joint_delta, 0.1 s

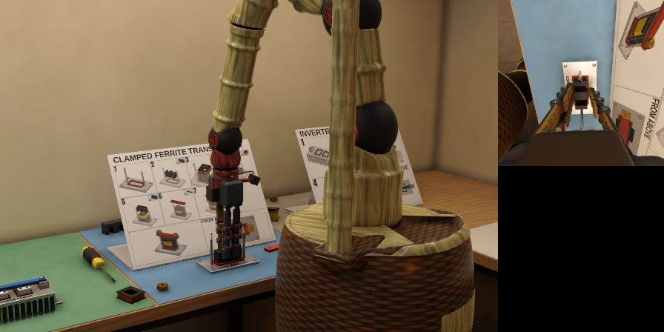R joints 5 10 45 110 -1 15 -75, 431 -39 846, 0 -1 -100, 94 -34 1, 33. Torso joints 266. Base. Camera -587 1155 1420, 60 -76 -23, -78 -62 0

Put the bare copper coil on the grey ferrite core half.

R501479489513501518499534 B500500500
